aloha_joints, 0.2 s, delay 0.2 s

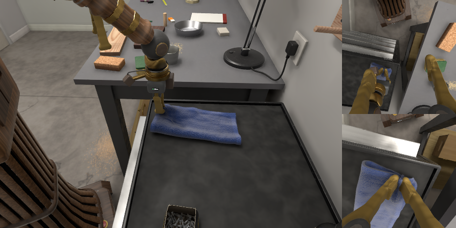R joints 122 -14 2 77 8 -43 37, 545 -122 912, 0 0 -100, 49 87 0, 4. L joints 150 -8 37 90 -14 -61 43, 430 -5 1117, 0 0 -100, 0 100 0, 100. Torso joints 418. Camera 385 -606 1353, 28 68 -68, 92 -39 -2
[2.619, -0.148, 0.638, 1.567, -0.239, -1.068, 0.742, 1.00, 2.121, -0.253, 0.038, 1.345, 0.140, -0.746, 0.644, 0.04, 0.418]

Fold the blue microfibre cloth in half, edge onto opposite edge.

[2.619, -0.148, 0.638, 1.568, -0.239, -1.068, 0.742, 1.00, 2.132, -0.260, 0.045, 1.367, 0.144, -0.735, 0.647, 0.00, 0.418]
